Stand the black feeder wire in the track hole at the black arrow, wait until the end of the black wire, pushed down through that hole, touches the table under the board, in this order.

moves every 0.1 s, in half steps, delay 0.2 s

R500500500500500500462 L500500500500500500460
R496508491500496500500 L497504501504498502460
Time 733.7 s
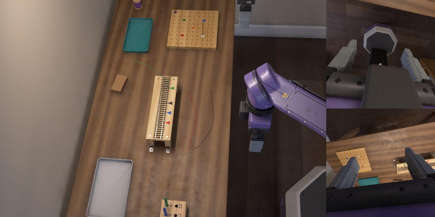C558 R541738473500600500487500401094e614714499 L539747377500600500512500599094e598685318

R490518479500488500500 L493508505509494504460
R479536461500476500500 L485516508518488509463
R469554442500464500500 L477524511526482515500
R463566430500456500500 L470528514533478519500
R462574425500454500500 L468530515537476521500
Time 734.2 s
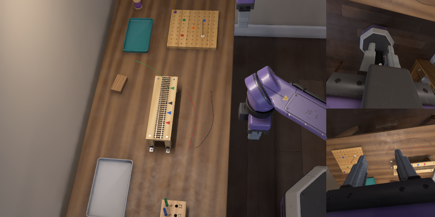C558 R539741470500600500495500400056e613715498 L537748379497600506509495599024e598685317

R462574425500452500500 L468530515538476522500
R464576428499452502500 L468530515538476522500
R465574431499450502500 L468530515538476522500
R466574434499450502500 L467530517538474522500
R468574439497450501500 L467528517538474522500
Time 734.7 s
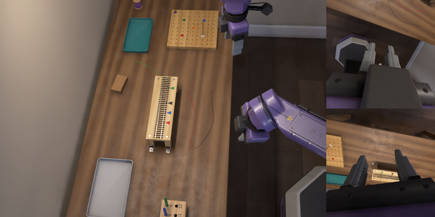C558 R531755455500600500527500404056e604720494 L531755381481594528495471596024e600685309

R469574442498452499500 L468528515538474522500
R470574444500452500500 L467528512538476522500
R471572445499452502500 L467528512538476522500
R474572449499450502500 L467526512538476522500
R475572452499450502500 L467526512538474522500
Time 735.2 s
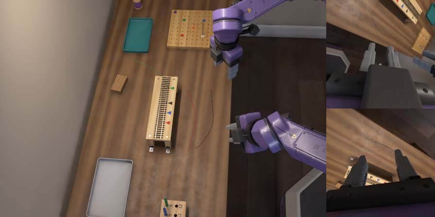C558 R525770443501600500558500418056e595725489 L524761385462580545485446583024e602685306

R477572457499452502500 L467526512538474522500
R479572458499452502500 L468526511538474522500
R480570463499452502500 L469526509537474521500
R482570464500452500500 L467526508537474521500e478502561
R483570467500450500500 L469524509537474521500e472508564
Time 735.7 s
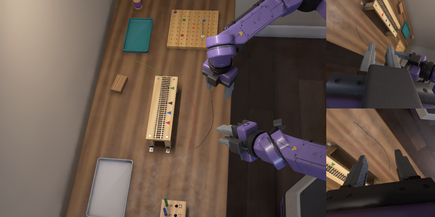C558 R520783435500600500580500439056e589731483 L518765387445562555482426565024e601685310

R484570470500450500500 L469524509538476522500e463516564
R487570473499452502500 L468524506538476522500e454526560
R488570476499452502500 L469526504538474522500e449534557
R489562481499456502500 L473522504535476520500
R492552485500464500500 L479518503528480516500
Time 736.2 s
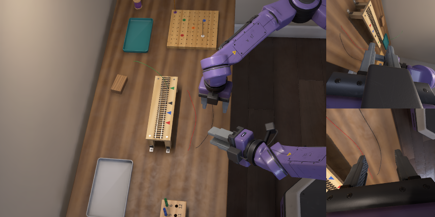C558 R517799428500600500596500473056e584737478 L511771389426536557485409538024e595687322

R496534491500474500500 L486512502519486512500
R498518495
hold
hold
L500500500502500501500
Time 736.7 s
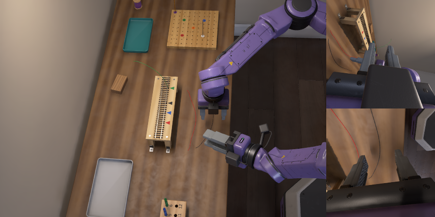C558 R515807425500600500600500493056e582742475 L507774389418521553490403522024e587692329

hold
hold
R500500500
R501502503500500500460
R500512513500500500460
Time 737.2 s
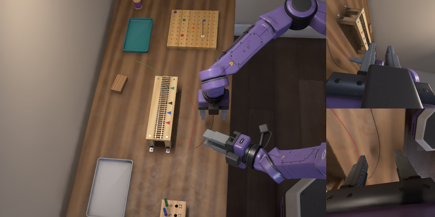C558 R515807425500600500600500494056e582742475 L507774389417520553490403521024e587693329

R501526525500500500466
R501540534
R502548537
R501548530500502500500
R501546521
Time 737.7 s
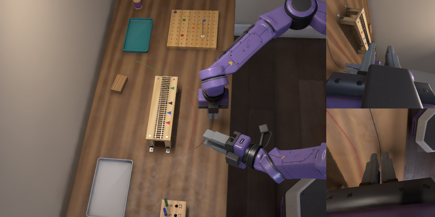C558 R515811428500600500600500494011e583743477 L507774389417520553490403521024e587693329

R501538512
R502528505
hold
R500508500
R500508500500500500500
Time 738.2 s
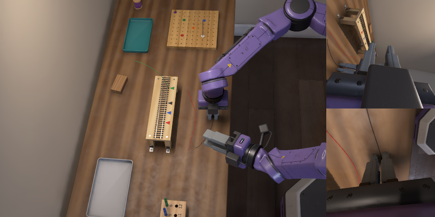C558 R516819432500600500600500493010e583747479 L507774389417520553490403521024e587693329

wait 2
R500504500
R500502500
hold
R500502500500500500497
hold
R500502500500500500497
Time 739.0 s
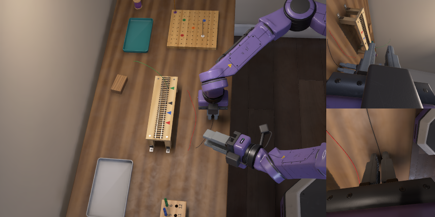C558 R516819432500600500600500493011e583747479 L507774389417520553490403521024e587693329

hold
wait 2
R500486500 L507502517
R500468500 L516504535502498501500
R496438503500498500500 L528508561505496503500
R495414506500496500500 L535510582507494504500
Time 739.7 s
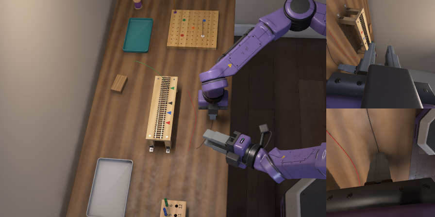C558 R516819432500600500600500493000e583747479 L508774390417520553490403521024e587693329

R487396513500494500500 L538512598508494506500
R479386519500492500500 L535512605510494507500e485534566
R469384527500492500500 L527512607510494507500e467548548
R459388533500492500500 L515512608513492506500e452562534
R447396543500492500500 L496510606516490508500e444576530
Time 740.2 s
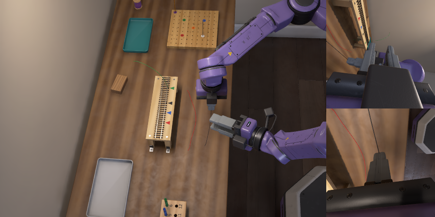C558 R514805434500600500600500495000e584739479 L513776403415516551492402517024e587696342

R442406549500492500500 L476508602518488509500e441590529
R444424548500492500500 L451504594520488510500e437604522
R453444541500494500500 L431502579518488509500e440608512
R469468527 L422500562514492507500e447602503
L424500545e463580502
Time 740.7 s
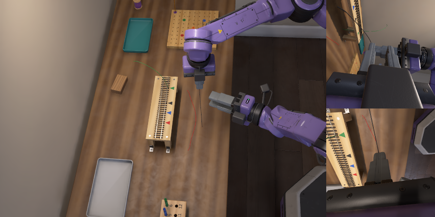C558 R504782442500600500600500501000e583731472 L512778427411505546497400506024e576711349

L436498530e479554503
L452498520e488536505
L470498512499500502500e494522504
R500498500
hold
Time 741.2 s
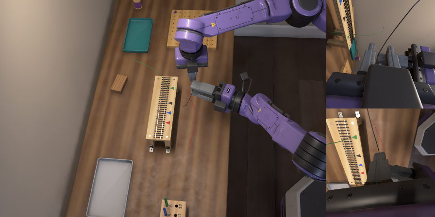C558 R500778446500600500600500503000e581730467 L499778436409500542500400500024e569727350

hold
hold
hold
hold
hold
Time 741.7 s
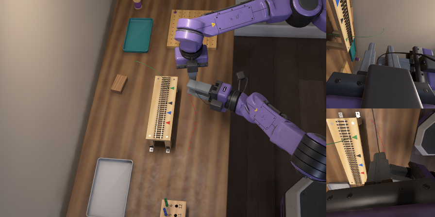C558 R500778446500600500600500503000e581730467 L496778437409500542500400500024e568728350

hold
hold
hold
hold
hold
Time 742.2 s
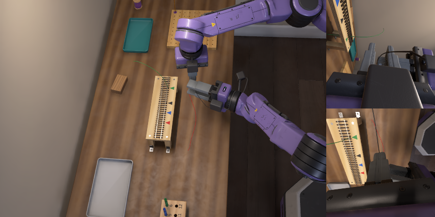C558 R500778446500600500600500503000e581730467 L496778437409500542500400500024e568728350

L500500500
hold
hold
hold
hold
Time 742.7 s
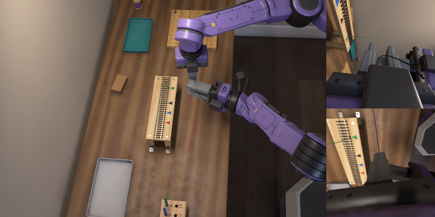C558 R500778446500600500600500503000e581730467 L496778437409500542500400500024e568728350

hold
hold
hold
hold
hold
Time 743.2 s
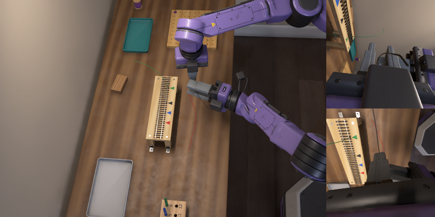C558 R500778446500600500600500503000e581730467 L496778437409500542500400500024e568728350

hold
hold
hold
hold
hold
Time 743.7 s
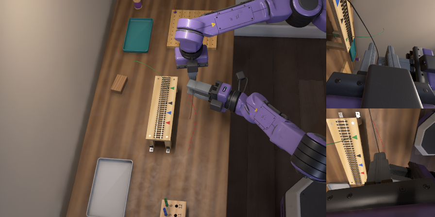C558 R500778446500600500600500503000e581730467 L496778437409500542500400500024e568728350

hold
hold
hold
hold
hold
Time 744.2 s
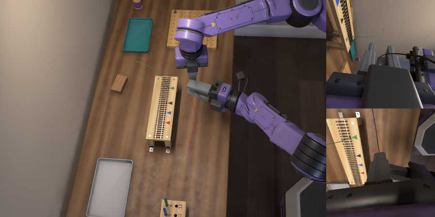C558 R500778446500600500600500503000e581730467 L496778437409500542500400500024e568728350

hold
hold
hold
hold
hold
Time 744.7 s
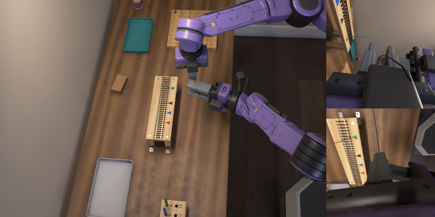C558 R500778446500600500600500503000e581730467 L496778437409500542500400500024e568728350

hold
hold
hold
hold
hold
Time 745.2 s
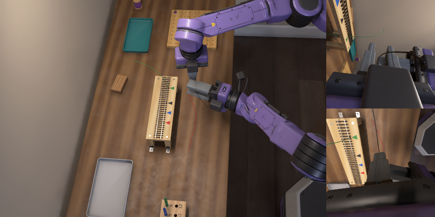C558 R500778446500600500600500503000e581730467 L496778437409500542500400500024e568728350

hold
hold
hold
hold
hold
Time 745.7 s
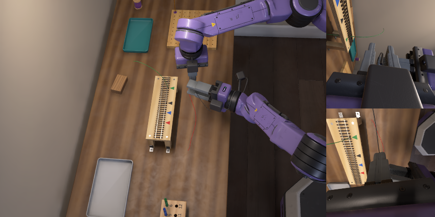C558 R500778446500600500600500503000e581730467 L496778437409500542500400500024e568728350

hold
L500500500500500500476
hold
hold
hold
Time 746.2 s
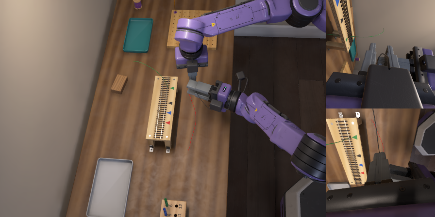C558 R500778446500600500600500503000e581730467 L496778437409500542500400500006e568728350

hold
hold
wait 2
R500500500500500500520
hold
hold
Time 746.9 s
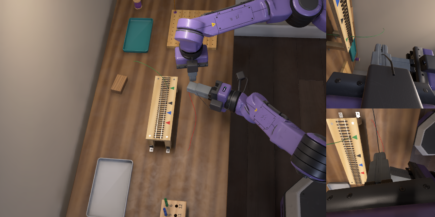C558 R500778446500600500600500503000e581730467 L496778437409500542500400500001e568728350

R500500500
R499498502500498500500
R501492512503494504500
R502486523505486507500
R502476541507476513500 L500498500504500497500
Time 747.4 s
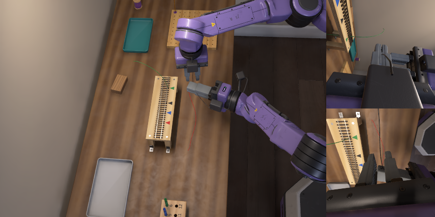C558 R500778446500600500600500503020e581730467 L496778437409500542500400500001e568728350

R503470553509466518500 L497496501508500493500
R503466562512460521500 L496496500515498488500
R503468562512458524497 L493494501520498483500
R504472558512458524500 L491494500527498478500
R503476555511458523497 L487492500531498473500
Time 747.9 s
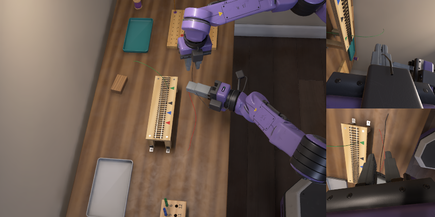C558 R500773455489599505597510523020e585727475 L496778437409501542496400495001e568728349

R501482552512458521500 L483492498536496469500
R501486547512458521497 L482494500539496468500
R501492543513458522500 L482494500539496468500
R500494540512458524497 L482494500538496470500
R500498536512458524500 L479494501538496470500
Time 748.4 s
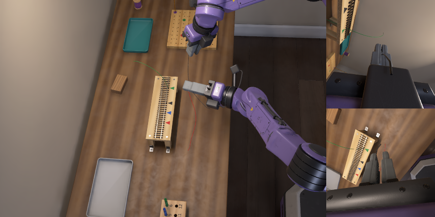C558 R501769466472596507584521551011e594726488 L493776437409510541478407472001e566731345

R500502531512458524497 L479496501538496470500
R500506527512458524500 L475498501539496468500
R499508524512456521500 L477498502538496470500
R499512520512456521500 L475498501538496470500
R497514514512458521500 L475498501538496470500
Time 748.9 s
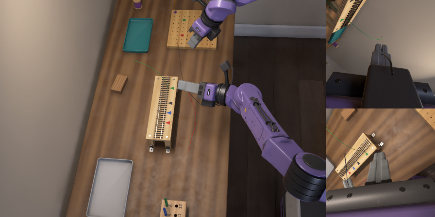C558 R500769472455589504561528574000e603729498 L489776438411519542460424449001e563735341

R497518510512458524500 L474498503539498468500
R496518504512458524500 L474500503539498468500
R496522500512458524500 L471500504539496468500
R494522495511458523500 L471500504538496470500
R494524490511458523500 L469500504538496470500
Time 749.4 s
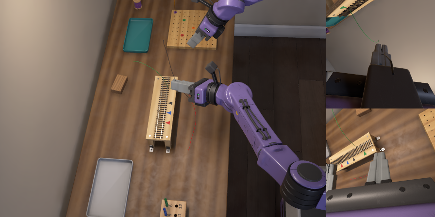C558 R500773475441581496532527591000e610734505 L484775438415526546448450431001e562741338

R492524485511458523500 L469502504538496470500
R492526480512458524500 L467504504538496470500
R491528473512456524500 L469502504538496470500
R491530469511456523500 L471502504531498473500
R489528463511458523500 L477502502526498479500
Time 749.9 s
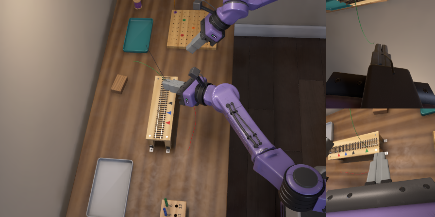C558 R498778472432572484500522598000e615739508 L477776439420532550443482420001e561746338

R488528458511458523500 L486502502
R486528453512458524500
R484530447512458524500 L497500501504500497500
R484530443512458524500
R482528437511458523500
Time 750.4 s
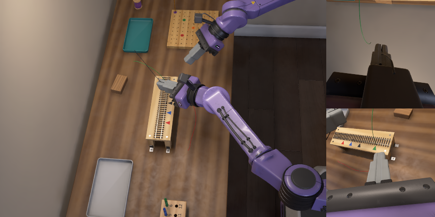C558 R496783464429562468468511594000e615744509 L474776440423533554443499418001e562750340

R482526433511458523500
R482522437510464521500
R486518448508472515500
R490510466504482509500
R497504483502490505500
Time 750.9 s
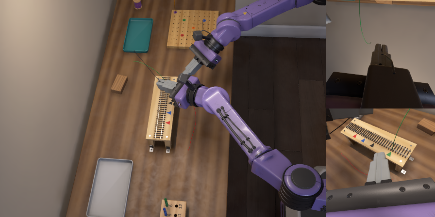C558 R492789452431555453443497582000e610750506 L473776440423533554443500418001e562750340

R499500493
R501500498
hold
hold
L507490495505504498500
L516478490513508497500
